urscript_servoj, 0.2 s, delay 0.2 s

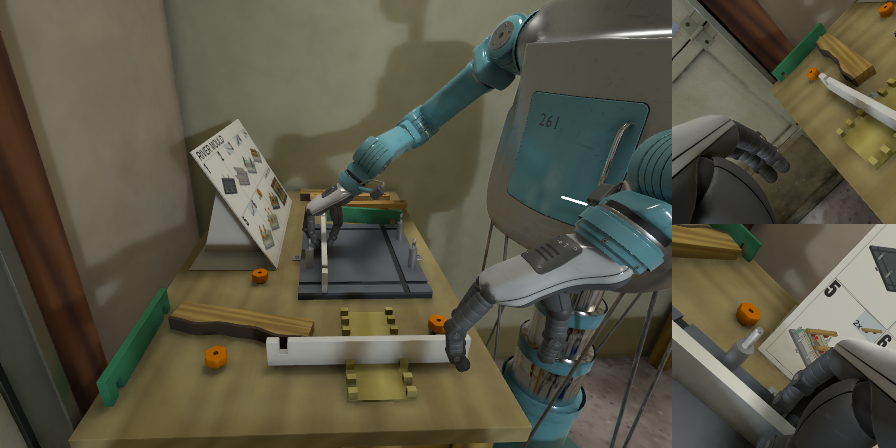R joints 24 48 -46 111 12 -72 67, 455 -275 47, 1 0 -100, 97 -26 1, 11, tips 15 32 125, 21 58 126, 4 58 126. L joints 11 30 -10 133 30 -92 13, 402 226 160, 0 1 -100, -95 30 0, 73, tips 15 -2 124, 21 -90 125, 4 -91 125. Torso joints 383. Base. Camera 656 446 431, -28 -87 -41, -95 30 2
servoj([0.4241, 0.8314, -0.8075, 1.9452, 0.2178, -1.2571, 1.1774]) # right
rq_move(227) # right
set_thumb([0.015, 0.032, 0.125]) # right
set_index([0.021, 0.058, 0.126]) # right
set_middle([0.004, 0.058, 0.126]) # right
servoj([0.1863, 0.5252, -0.1691, 2.3253, 0.5167, -1.6060, 0.2345]) # left
rq_move(61) # left
set_thumb([0.015, -0.002, 0.124]) # left
set_index([0.021, -0.090, 0.125]) # left
set_middle([0.004, -0.091, 0.125]) # left
set_torso([0.383])
set_base([0.000, 0.000, 0.0000])

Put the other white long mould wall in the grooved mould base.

servoj([0.5125, 0.8891, -0.7651, 2.0878, 0.3434, -1.4104, 1.1553]) # right
rq_move(167) # right
set_thumb([0.015, 0.020, 0.124]) # right
set_index([0.022, 0.073, 0.125]) # right
set_middle([0.004, 0.072, 0.125]) # right
servoj([0.3431, 0.5281, -0.3290, 2.0781, 0.7992, -1.4434, -0.1777]) # left
rq_move(154) # left
set_thumb([0.015, -0.021, 0.124]) # left
set_index([0.021, -0.071, 0.126]) # left
set_middle([0.004, -0.072, 0.125]) # left
set_base([0.000, 0.000, -0.0001])
